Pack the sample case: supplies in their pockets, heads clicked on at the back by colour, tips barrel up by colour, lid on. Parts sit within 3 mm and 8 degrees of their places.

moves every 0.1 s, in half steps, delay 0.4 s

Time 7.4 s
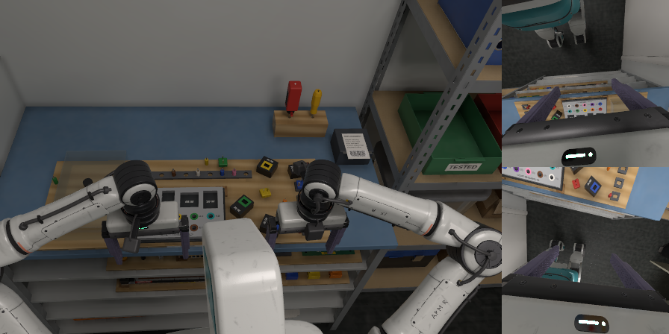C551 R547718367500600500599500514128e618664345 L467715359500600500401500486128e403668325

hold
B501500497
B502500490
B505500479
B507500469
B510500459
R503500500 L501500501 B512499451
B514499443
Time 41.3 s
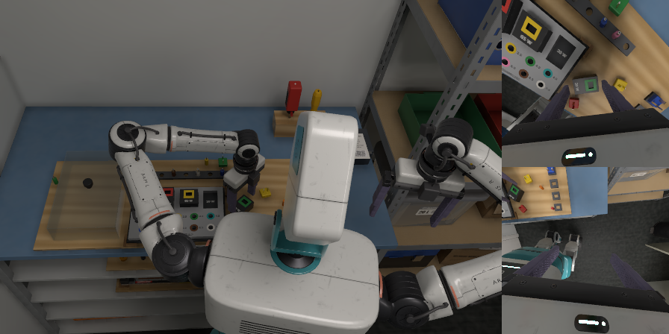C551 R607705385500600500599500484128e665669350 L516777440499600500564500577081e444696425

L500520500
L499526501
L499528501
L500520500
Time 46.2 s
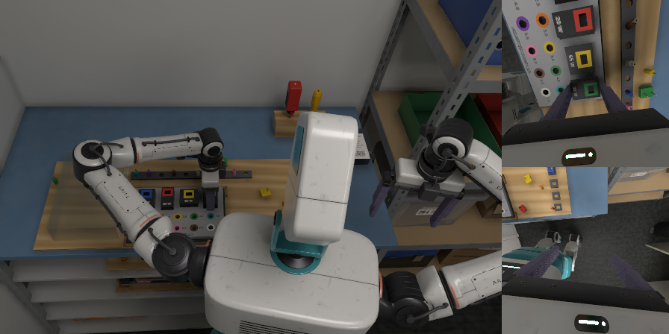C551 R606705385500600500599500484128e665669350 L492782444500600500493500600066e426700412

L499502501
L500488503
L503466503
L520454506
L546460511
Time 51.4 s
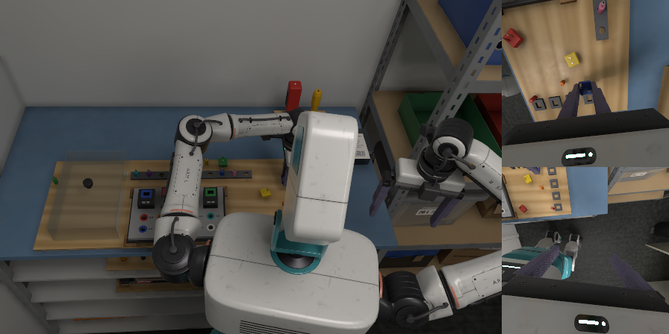C551 R606705385500600500599500484128e665669350 L549776462501600501492499600029e482698434

L392496481e405498463
L393498482e407502456
L393500482e410506450
L393500482e416508445
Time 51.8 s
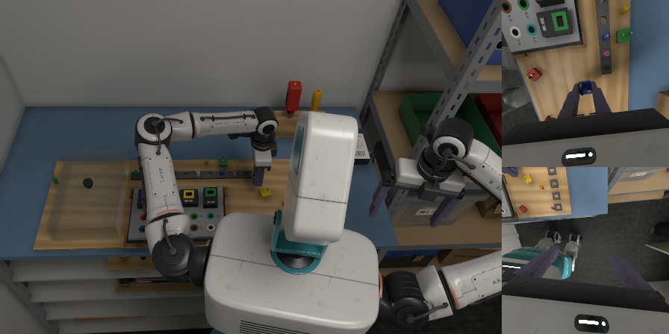C551 R606705385500600500599500484128e665669350 L525772458501600501492499600029e459695430

L392500481
L393500482
L393500482
L395500481
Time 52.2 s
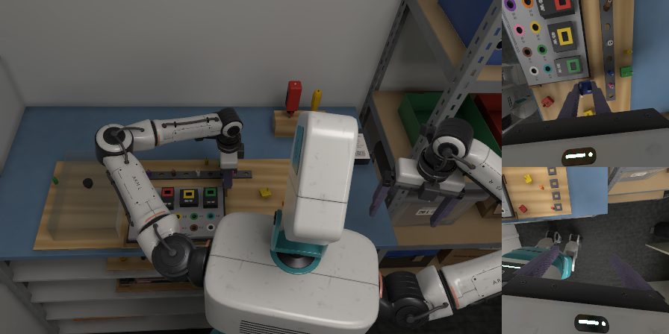C551 R606705385500600500599500484128e665669350 L498772453501600501492499600029e433695417

L395500481
L393500482
L396500482
L403500484
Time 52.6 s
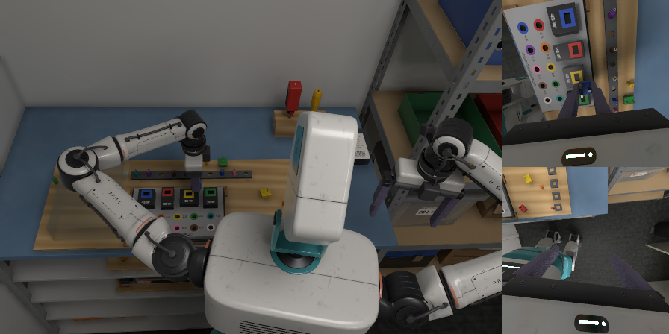C551 R606705385500600500599500484128e665669350 L475772449501600500493500600029e417700401

L414500484
L440502488
L465502495
L485502498
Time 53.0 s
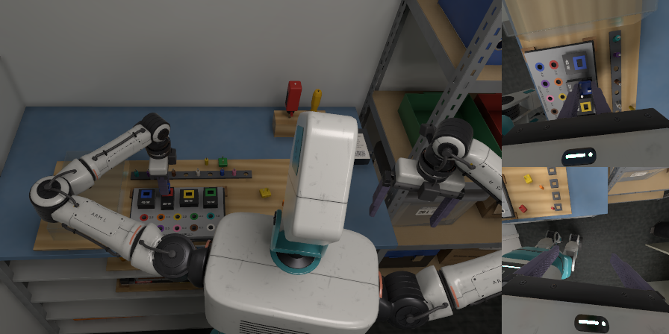C551 R606705385500600500599500484128e665669350 L452772445501600500493500600029e407706384

hold
L500502500
L501502501
L501502501
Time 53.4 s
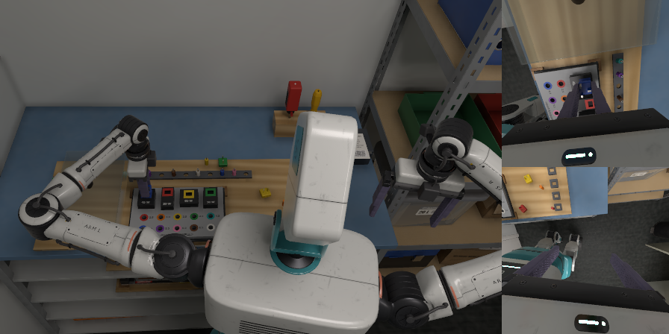C551 R606705385500600500599500484128e665669350 L443772443500600500492500600029e406708378

hold
hold
L500504500
L500506500
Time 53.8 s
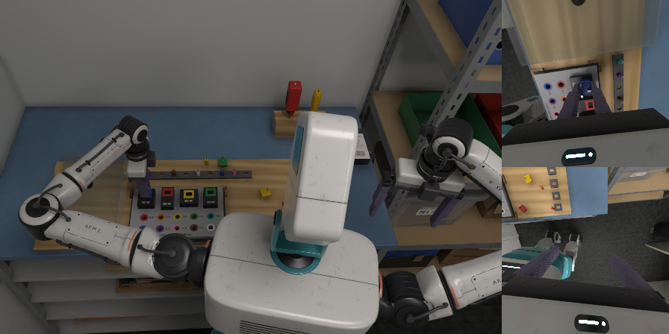C551 R606705385500600500599500484128e665669350 L443773443500600500492500600029e406708378

L499510501
L499514501
L500516500
L500518500
L500524500
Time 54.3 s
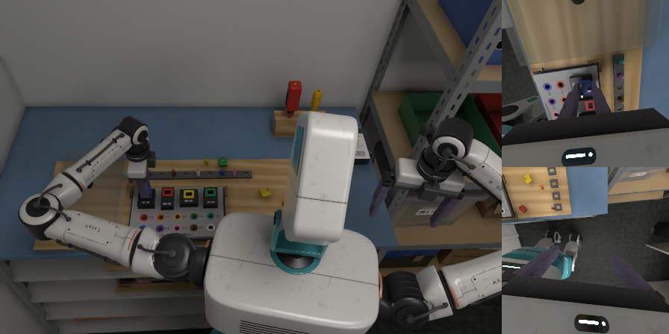C551 R606705385500600500599500484128e665669350 L443773443500600500492500600029e406708378

L500526500
L499520501
L497522500
L497516500
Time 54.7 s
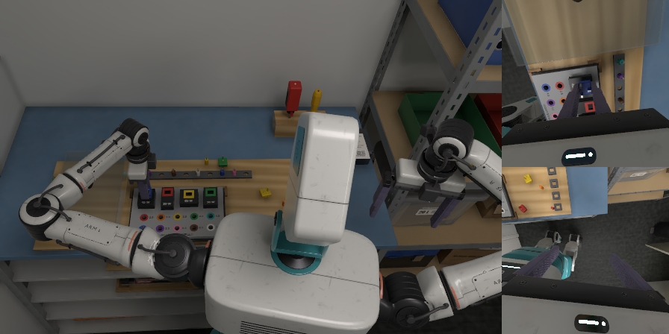C551 R607705385500600500599500484128e665669350 L443776443500600500492500600029e406709378

L497510500
L499506501
L499504501
hold
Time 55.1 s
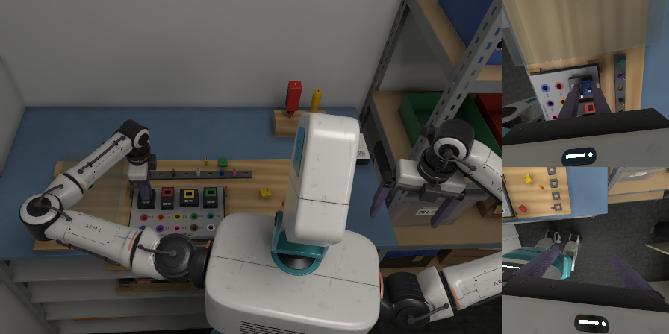C551 R607705385500600500599500484128e665669350 L443776443500600500493500600029e406709378

hold
L499496501
L500490500
L500490500
L500494500
hold
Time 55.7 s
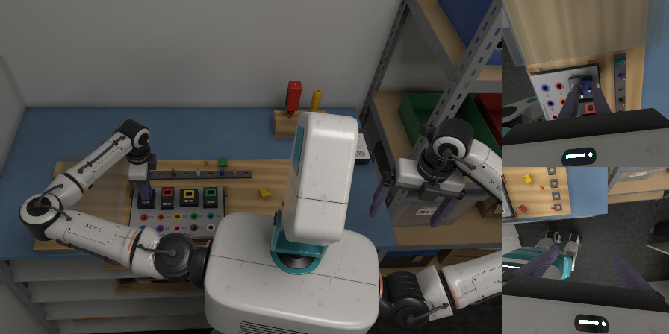C551 R607705385500600500599500484128e665669350 L443776443500600500493500600029e406709378

hold
L500504500
L500510500
L500508500
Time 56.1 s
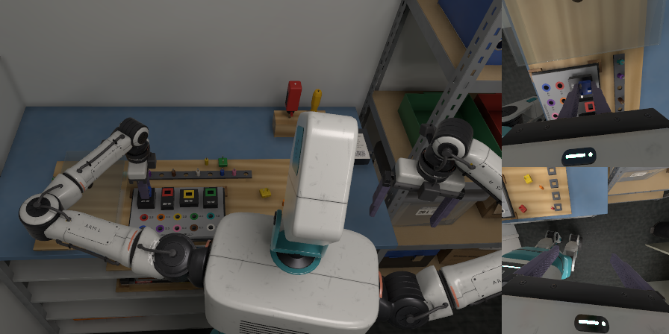C551 R606705385500600500599500484128e665669350 L443775443500600500492500600029e406709378

L500504500500500500510
hold
hold
hold
L500496500
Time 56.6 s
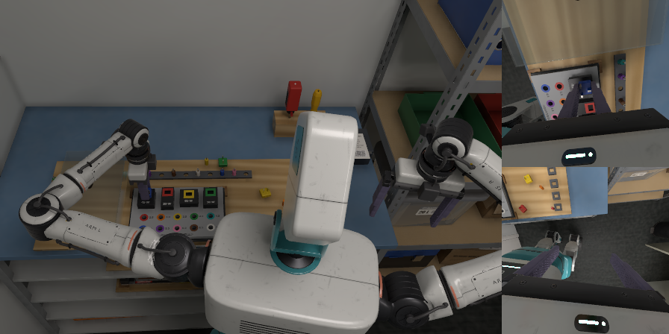C551 R606705385500600500599500484128e665669350 L443776443500600500492500600029e406709378

L500474500
L503452500
L516450496500496500500
L534458490499492499507
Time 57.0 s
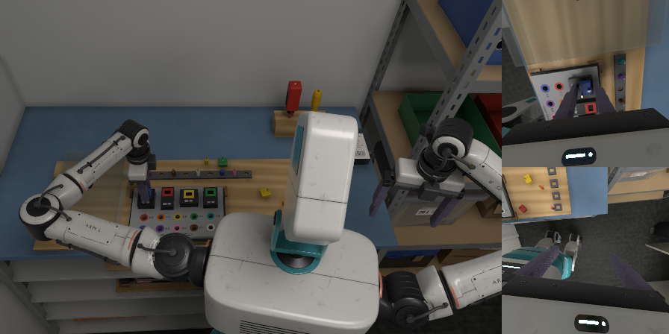C551 R606705385500600500599500484128e665669350 L443776443500600500492500600039e406709378

L561472481499488499500e508484520
L586486475500484500500e514480533
L599498474500482500500e517476542
L599506474499480499500e522474547
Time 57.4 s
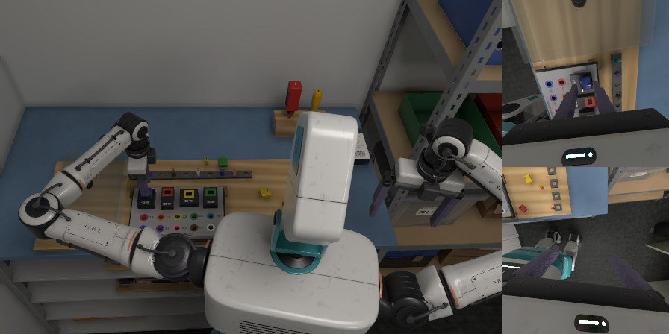C551 R606705385500600500599500484128e665669350 L444768443500600500491500600039e406708379

L600512472499480499500e526476555
L600516472499480499500e537476564
L601518471499480499500
L601518471500480497500
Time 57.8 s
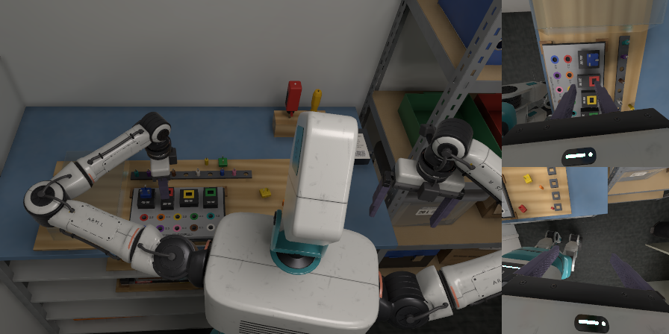C551 R607705385500600500599500484128e665669350 L461764438500600501480499598046e408704385

L601520471500480497500
L601520474499480499500
L601520474499480499500e584478572
L599520474500480497500e587482564
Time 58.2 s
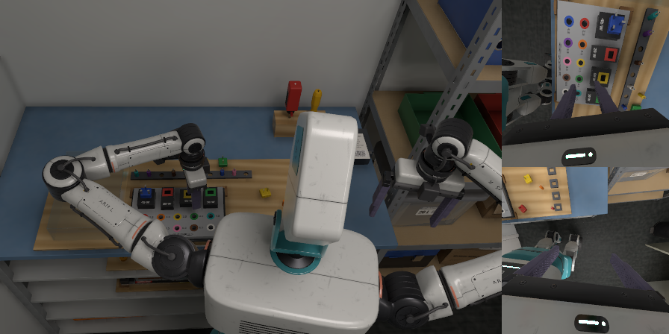C551 R606705385500600500599500484128e665669350 L483767432499600500465500594046e416698399

L584520476500484497500e578492551
L566518482500488497500
L540516490500492497500
L517514495
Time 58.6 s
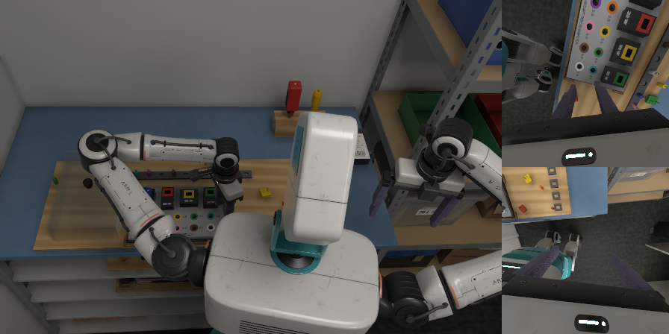C551 R606705385500600500599500484128e665669350 L506772426499600500451500587046e433693416

L504510499
hold
hold
hold
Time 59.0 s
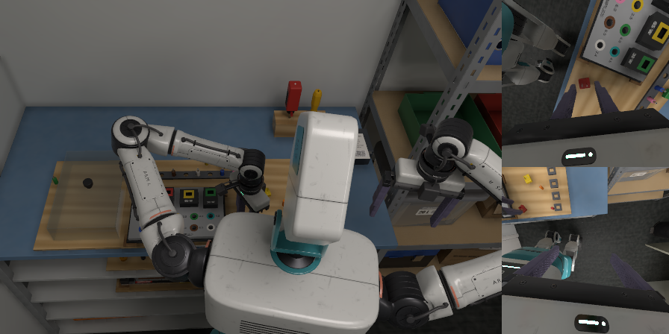C551 R607705385500600500599500484128e665669350 L520776422500600500443500582046e447692425

L500514500
L500528500500498500500
L500536500
L500536503500500500500
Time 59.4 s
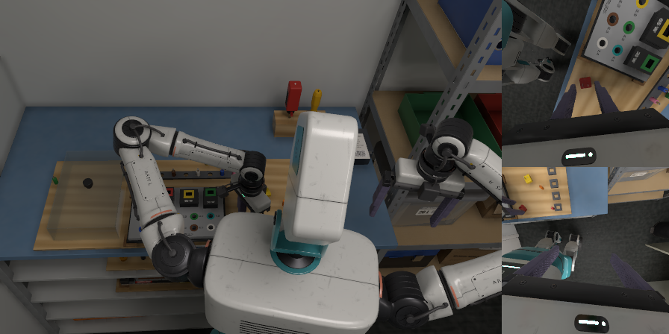C551 R606705385500600500599500484128e665669350 L521777422500600500442500582046e447693425

L500526500
L500512500
L500504500
hold
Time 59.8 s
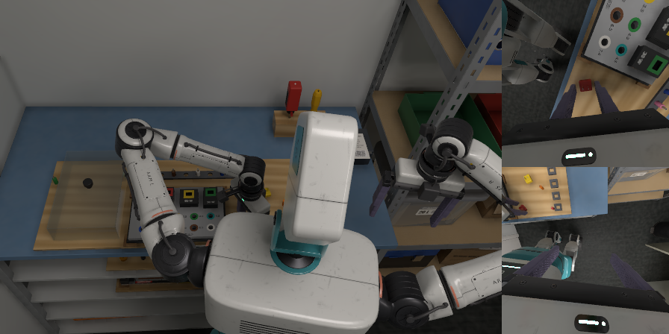C551 R606705385500600500599500484128e665669350 L521783422500600500442500581046e448696426

hold
L500500500500500500460
L500500500500500500460
L500500500500500500460
L500500500500500500467
hold
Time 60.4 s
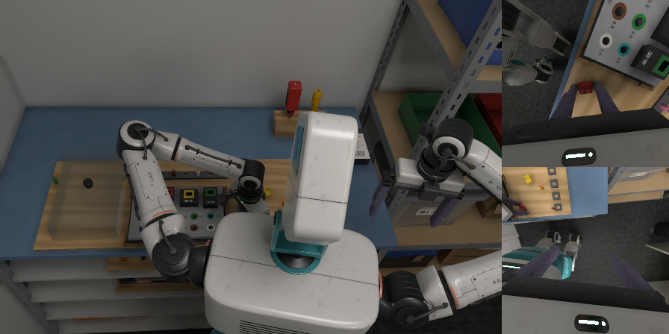C551 R606705385500600500599500484128e665669350 L521786422500600500442500581046e448698427

hold
L493472504500496500500
L481446509500490500500e474466481
L460448516500482500500
L438462522499472501500
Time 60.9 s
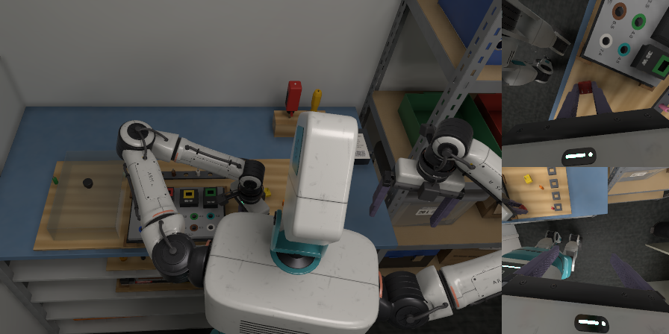C551 R606705385500600500599500484128e665669350 L521786422500600500442500581031e448698427

L427474527499466501500
L424482530500464500500
L423488531501464501500
L423490531500462503500
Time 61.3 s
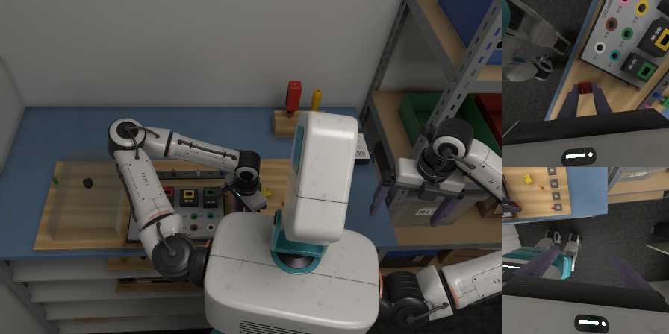C551 R607705385500600500599500484128e665669350 L514776424501600500434500575031e438693420

L424494530500462503500
L423498531501464501500e455512449
L423498531500464500500e463510452
L423498529499464501500
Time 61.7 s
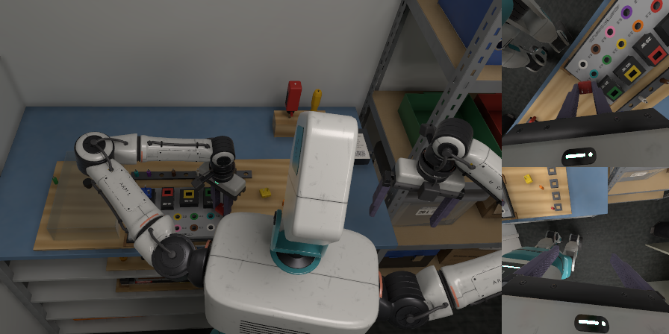C551 R606705385500600500599500484128e665669350 L499773430501600500418501557031e427695411

L423500529500464503500
L424502530501464501500
L428502529501466501500
L437500526501470501500
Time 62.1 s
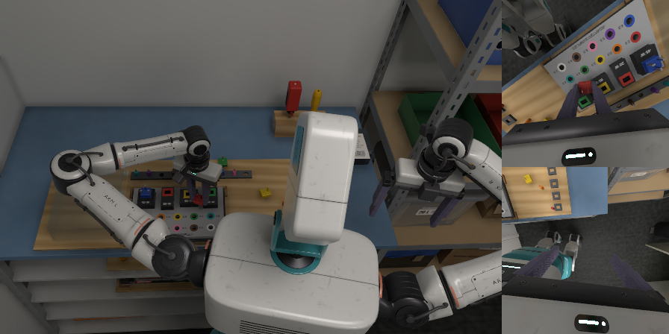C551 R606705385500600500599500484128e665669350 L482772437501600500405501531031e417698400

L454500518500478500500
L474502510500488500500
L490502504
L499502501500498503500
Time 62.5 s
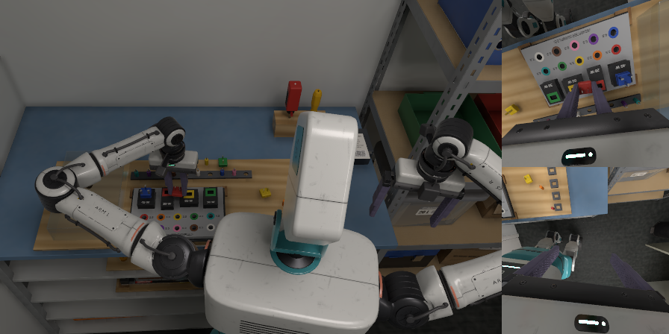C551 R606705385500600500599500484128e665669350 L464772444501600500400501501031e410703390

hold
L501502501
L500502500
hold
